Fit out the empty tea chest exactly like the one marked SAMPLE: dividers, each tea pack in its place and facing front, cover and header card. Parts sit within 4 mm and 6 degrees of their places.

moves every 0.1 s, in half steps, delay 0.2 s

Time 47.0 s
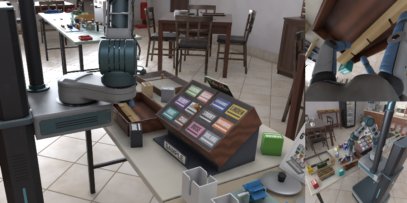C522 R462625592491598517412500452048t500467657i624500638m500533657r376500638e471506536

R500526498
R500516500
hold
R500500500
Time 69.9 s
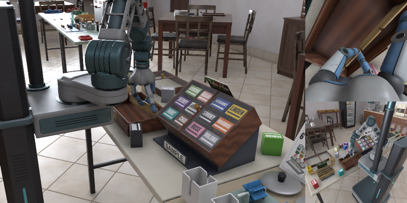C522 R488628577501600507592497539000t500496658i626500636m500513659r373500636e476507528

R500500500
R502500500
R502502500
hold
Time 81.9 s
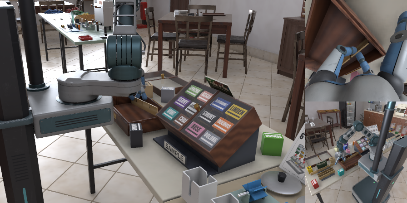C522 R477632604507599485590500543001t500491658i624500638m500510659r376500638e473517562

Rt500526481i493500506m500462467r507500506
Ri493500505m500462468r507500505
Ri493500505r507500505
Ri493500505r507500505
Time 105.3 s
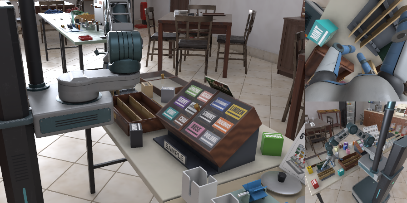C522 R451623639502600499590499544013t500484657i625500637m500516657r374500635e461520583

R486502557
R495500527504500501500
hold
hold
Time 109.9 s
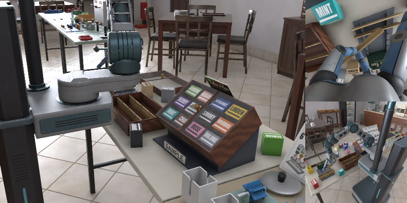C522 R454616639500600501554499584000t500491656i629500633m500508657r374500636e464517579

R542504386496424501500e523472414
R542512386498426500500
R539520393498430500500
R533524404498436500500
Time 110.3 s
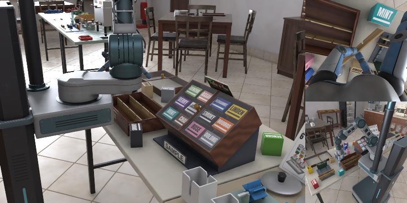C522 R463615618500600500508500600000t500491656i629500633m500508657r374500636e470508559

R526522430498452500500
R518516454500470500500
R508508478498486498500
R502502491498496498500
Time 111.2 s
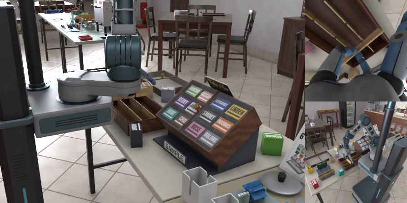C522 R471620595500600500456500590000t500491656i629500633m500508657r374500636e473503545

R500510498
R500510500
R500510500
R500510500
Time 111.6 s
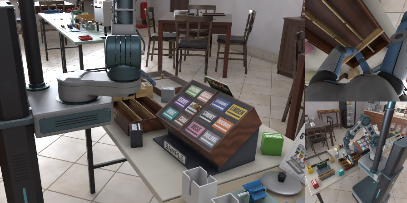C522 R471622595500600500457500590000t500491656i629500633m500508657r374500636e473503546

R500510500
R500510500
R500506500502500500500
R502502500
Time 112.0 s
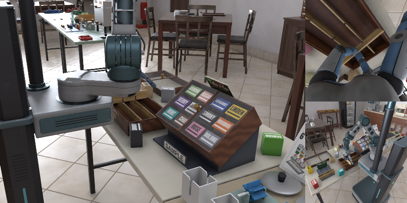C522 R471624595500600500457500590000t500491656i629500633m500508657r374500636e473504547

hold
hold
R500500500
R498500498
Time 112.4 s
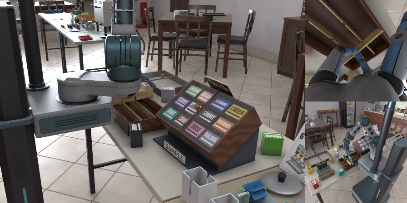C522 R471625595500600501457499590000t500491656i629500633m500508657r374500636e473505547

hold
hold
hold
R500504500
R500510500
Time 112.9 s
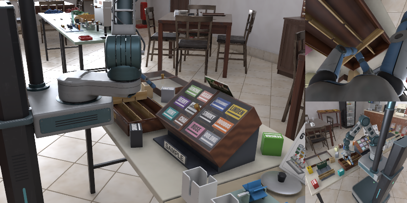C522 R471625595500600501457499590000t500491656i629500633m500508657r374500636e473505547

R498512500
R500510500
R500510498
R500512498
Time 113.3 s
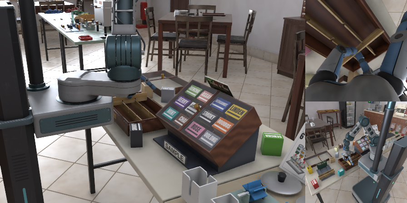C522 R471626595500600501457499590000t500491656i629500633m500508657r374500636e473505548

R498512500
R498510500
R498510500
R500510498
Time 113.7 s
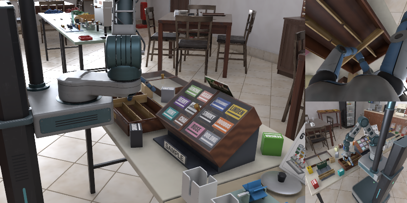C522 R471629595500600501457499590000t500491656i629500633m500508657r374500636e473506550

R500512498
R500512498
R498512500
R498510500
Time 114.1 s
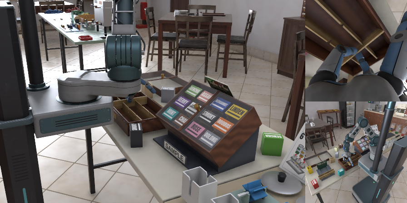C522 R471632595500600501457499590000t500491656i629500633m500508657r374500636e473508551

R498510500
R498510498
hold
R500502498
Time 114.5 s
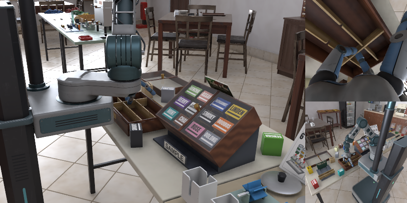C522 R471634595500600501457499590000t500491656i629500633m500508657r374500636e473509553

hold
hold
Rt500492500m500505500
Rt500493499
R498500500t500493499
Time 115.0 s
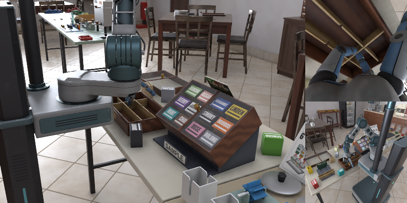C522 R471634595500600501457499590000t500491656i629500633m500508657r374500636e473509553

Rt500497500m500505500
Rt500500501m500504500
Rt500501502m500503501
hold
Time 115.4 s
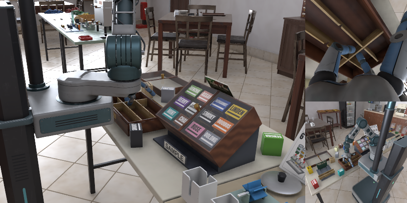C522 R471634595500600501457499590009t500484655i629500633m500512657r374500636e473509554

Rt500500501
hold
hold
R500480500
R500456502500498500500
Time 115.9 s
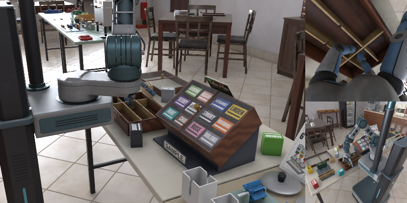C522 R471634595500600501457499590013t500485658i629500633m500516658r374500636e473509553

R494428513500490500500
R486416533498478500500
R468444569498456500500e490496514
R454484600498436500500e483526562
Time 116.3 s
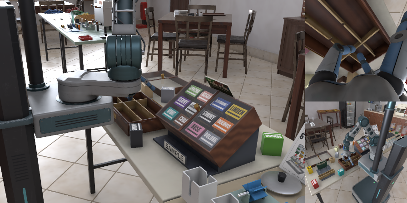C522 R470625596500600502454499589013t500485658i629500633m500516658r374500636e473505549

R446506616498426498500
R444512616500424498500
R446512614502424500500
R446512614502426500500
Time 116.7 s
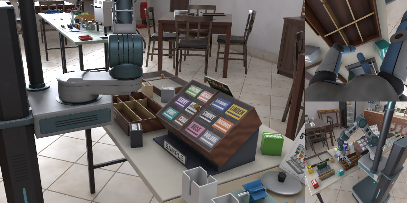C522 R463618611499600500426499568013t500485658i629500633m500516658r374500636e469508559

R446512616502426500500
R446512616502426500500
R449512611502428500500
R452510601502434500500
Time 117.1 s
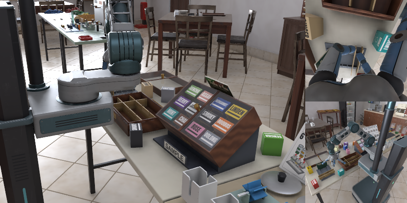C522 R449621639500600499401500510013t500485658i629500633m500516658r374500636e462518579

R464508578502450500500
R475506551502466500500
R488502525502482502500
hold
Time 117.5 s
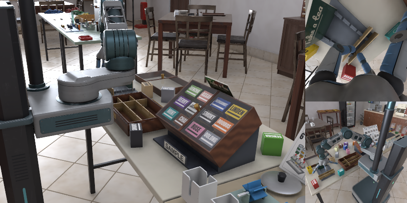C522 R438623659500600499407499464013t500485658i629500633m500516658r374500636e454528596

hold
R500500500502502500500
hold
hold
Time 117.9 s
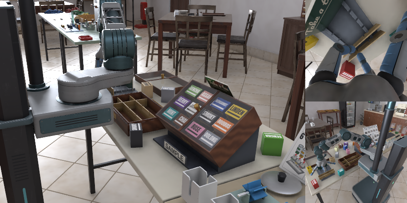C522 R437624662499600499410499456013t500485658i629500633m500516658r374500636e453530599

R502512500e502510500
R502528502502500498500e498518500
R500538502e495524507
R498540500
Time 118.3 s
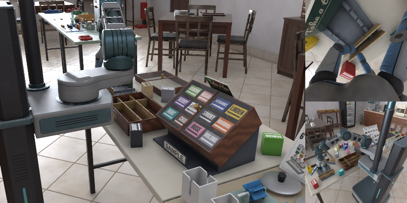C522 R437625663500600500410500457013t500485658i629500633m500516658r374500636e453531598

R500536500
R502528500
R500514500
hold
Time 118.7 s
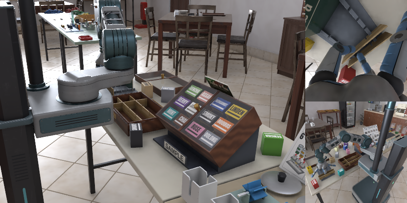C522 R437633663501600500410501457013t500485658i629500633m500516658r374500636e452535600

hold
hold
Rt500505500i495500505m500495500r502500502
hold
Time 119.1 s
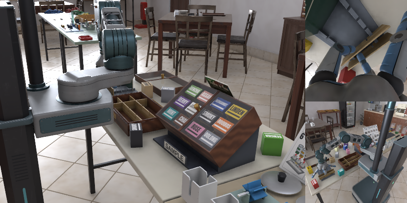C522 R437635663501600501410501457013t500485658i629500633m500516658r374500636e452536600

Rt500506500m500495500
Rt500506500m500494500
R498502498t500505500m500494500
Rt500504497i499500501m500493496
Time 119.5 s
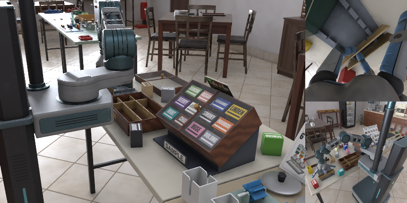C522 R437635663501600501410501457003t500489658i625500637m500512658r376500638e452536600

Rt500511492i494500505m500482488r502500502
Rt500517488i493500506m500473480r505500504
Rt500518488i493500506m500472479r507500506
Ri493500505m500472480r507500505
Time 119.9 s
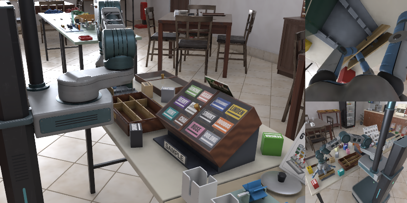C522 R437635663501600501410501457000t500492657i623500639m500510658r377500638e452536600

Rt500517490i505500496r494500495
Ri506500495r491500492
Ri507500494r492500493
Ri504500496
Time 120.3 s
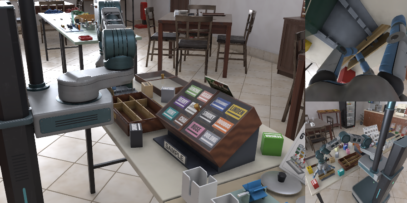C522 R437635663501600501410501457000t500493656i615500645m500509657r383500644e452536600

Ri504500496
hold
hold
hold
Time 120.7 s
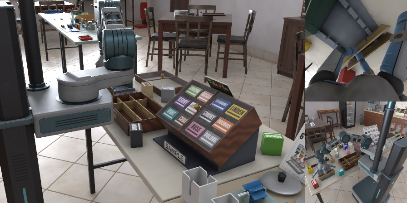C522 R437635663501600501410501457000t500492657i624500638m500509657r374500636e452536600

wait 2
R503478495500502500500
R508458486500508500500
R523446457500524500500
R539446426500540500500
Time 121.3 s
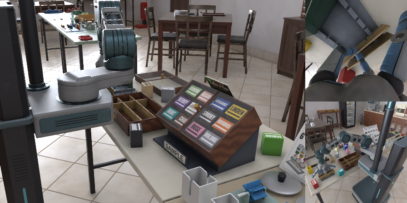C522 R437634663501600501410501457000t500492657i625500637m500509657r374500636e452535600

R551452403498552502500
R555462392498558502500
R557472390498560500500
R558478387498560500500
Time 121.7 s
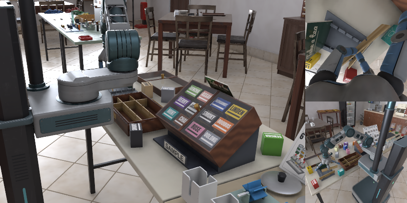C522 R445622649500600501402500483000t500492657i625500637m500509657r374500636e459522587

R558484385496558501500e534460408
R560490385496558501500
R560494385496560501500
R560498387496560501500
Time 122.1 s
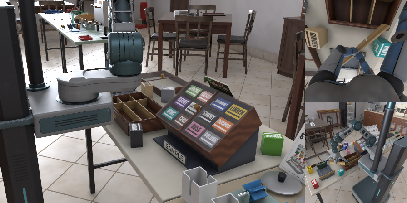C522 R457618625500600501404500526000t500492657i625500636m500509657r374500636e467511566

R558500387498560500500
R558500385498558500500
R557502390498556500500
R553506401498550500500
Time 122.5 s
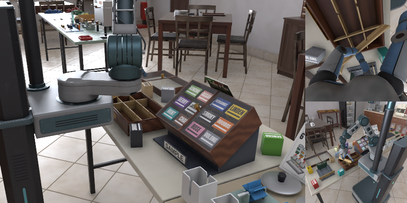C522 R471617601500600500425500566000t500492657i625500636m500509657r374500636e473503548

R536514430498536500500
R521522459498522500500
R509518484
R503506495498502500500
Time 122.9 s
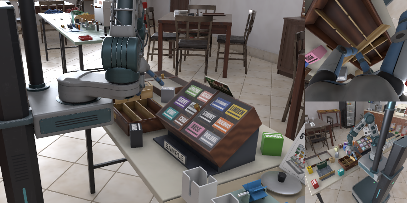C522 R482618581500600500453500588000t500492657i625500636m500509657r374500636e477499533

hold
hold
R498502502504498501500
R496504503506498501500
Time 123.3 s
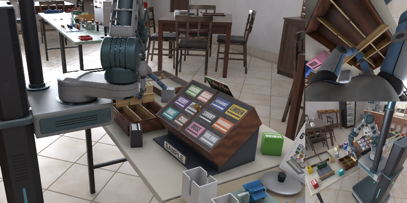C522 R483621579500600499457501590000t500492657i625500636m500509657r374500636e477500534

R498502500504500501500
hold
hold
hold
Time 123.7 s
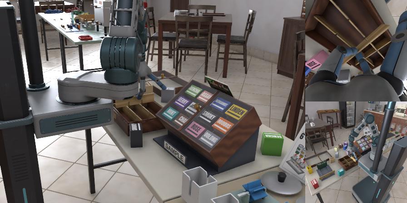C522 R483621579499600502456498590000t500492657i625500636m500509657r374500636e477500533

hold
R500504500
R500508500
R500510500
R500508500
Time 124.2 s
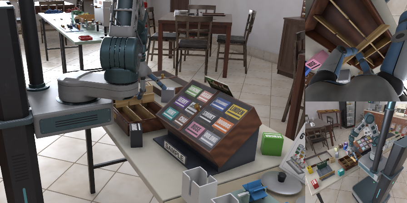C522 R483621579499600502456497590000t500492657i625500636m500509657r374500636e478500533

R500508500
R500510500
R500510500e498508498
Re497506496
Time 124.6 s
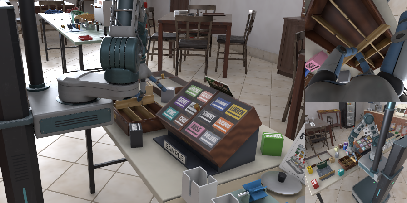C522 R483623579499600502456497590000t500492657i625500636m500509657r374500636e478501535

R500502498
hold
hold
hold
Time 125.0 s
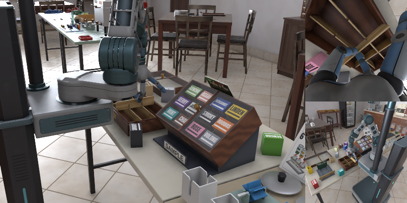C522 R483625579499600502456497590000t500492657i625500636m500509657r374500636e478502535

hold
hold
R500502500
R500508500
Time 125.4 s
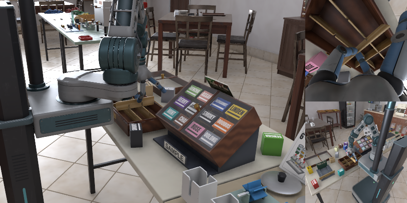C522 R483625579499600502456497590000t500492657i625500636m500509657r374500636e478502535

R500510500
R500510500
R500510500
R500512500
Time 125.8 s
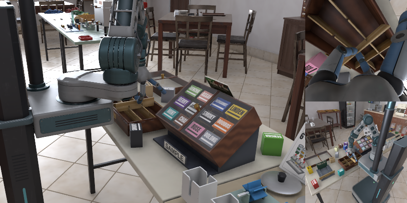C522 R483626579499600502456497590000t500492657i625500636m500509657r374500636e478503536

R500512500
R500510498
R500510500
R500510500
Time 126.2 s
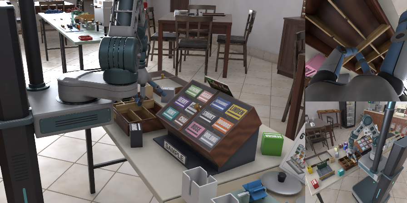C522 R483629579499600502456498590000t500492657i625500636m500509657r374500636e478504538

R500510500
R500510500
R500510500
R500510500
